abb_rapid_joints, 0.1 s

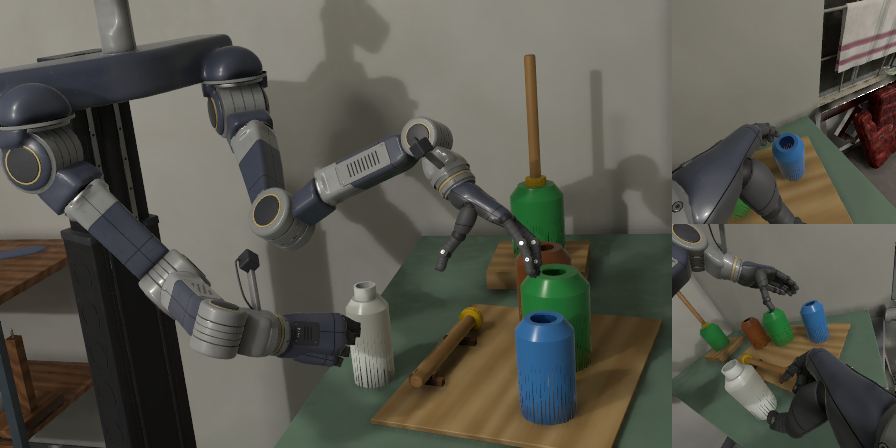R joints -28 42 56 66 31 -103 -24, 513 -10 941, -47 71 -52, 83 55 0, 30, tips 15 16 125, 15 78 125, 6 44 74, -10 40 66, -21 39 60. L joints -24 59 45 70 -18 -75 8, 691 151 1024, 15 -42 -90, -94 -34 1, 96, tips 15 22 117, 21 -116 118, 4 -117 119, -12 -117 116, -27 -111 97. Torso joints 619. Base. Camera 1451 -879 1491, -69 67 -28, 71 69 -11
T_ROB_R: MoveAbsJ [-27.6,42.2,56.1,65.6,31.5,-103.4,-24.0], vmax, fine, tool0;
T_ROB_R: g_MoveTo 29.7;
T_ROB_R: Set_thumb [15.0,15.9,124.5];
T_ROB_R: Set_index [15.4,77.7,125.5];
T_ROB_R: Set_middle [6.1,43.6,74.3];
T_ROB_R: Set_ring [-9.7,40.1,66.2];
T_ROB_R: Set_little [-21.4,39.3,59.6];
T_ROB_L: MoveAbsJ [-24.1,59.0,45.4,70.4,-18.2,-75.5,8.1], vmax, fine, tool0;
T_ROB_L: g_MoveTo 96.0;
T_ROB_L: Set_thumb [14.8,22.4,117.2];
T_ROB_L: Set_index [21.1,-116.0,117.8];
T_ROB_L: Set_middle [3.8,-116.5,119.2];
T_ROB_L: Set_ring [-12.4,-117.0,115.9];
T_ROB_L: Set_little [-27.1,-111.0,97.5];
Set_torso [619.4];
Set_base [0.0,0.0,0.0];

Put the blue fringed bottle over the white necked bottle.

T_ROB_R: Set_thumb [15.1,16.1,124.7];
T_ROB_R: Set_index [15.5,77.9,125.5];
T_ROB_R: Set_middle [6.1,43.2,74.3];
T_ROB_R: Set_ring [-9.8,39.5,66.2];
T_ROB_R: Set_little [-21.3,39.4,59.7];
T_ROB_L: MoveAbsJ [-20.3,62.4,44.1,54.9,-25.1,-62.2,19.9], vmax, fine, tool0;
T_ROB_L: Set_thumb [14.8,22.6,117.1];
T_ROB_L: Set_middle [3.9,-117.0,119.3];
T_ROB_L: Set_ring [-12.3,-116.4,116.1];
T_ROB_L: Set_little [-27.8,-113.6,94.7];
Set_base [0.1,0.0,0.0];
